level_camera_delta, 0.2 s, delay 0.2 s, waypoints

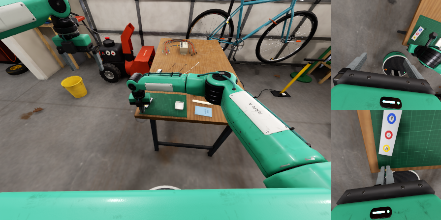R -140 548 474, 1 100 -1, 100 -1 1, 4. L -337 261 471, 0 100 0, 100 0 1, 110. Camera 574, 0 75 66, 100 0 0

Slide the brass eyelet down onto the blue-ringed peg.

R514474553501500501496 L501500500500500500500
